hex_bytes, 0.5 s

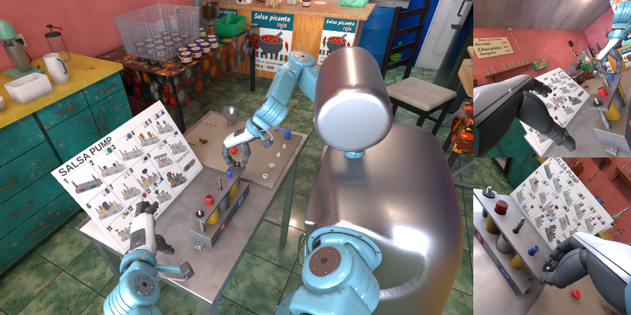R -18 594 695, 0 100 0, -98 0 22, 18, tips 15 28 124, 21 61 125, 4 60 125. L -197 555 415, 9 77 64, 40 56 -73, 96, tips 15 12 123, 21 -106 124, 4 -106 125. Base. Camera 730, -2 63 77, 100 3 0

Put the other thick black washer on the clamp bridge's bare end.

801801836800800800F867FC7DD80C80381980B800800800800800800800800800000800800800800800800800800800800800800
